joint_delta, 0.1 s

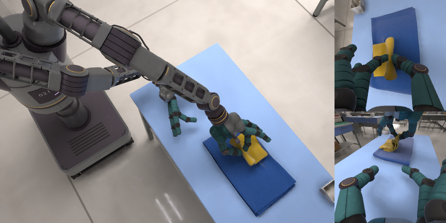R joints -37 113 32 64 21 -75 40, 618 589 866, 89 33 -31, 34 -94 0, 81, tips 0 -56 232, 37 164 206, 0 53 235, -37 164 207. L joints 8 68 -44 74 107 19 -31, 903 635 894, 58 21 -79, 0 -97 -26, 4, tips 0 17 231, 37 -123 233, 0 -15 235, -37 -122 233. Torso joints 235. Camera 1093 177 2396, -34 17 -93, 54 84 -5

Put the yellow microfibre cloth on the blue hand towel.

R500500500500500501500501i500500501m500500500 L463533469519618495418496t500488495i500503501m500522490r500502501 T501
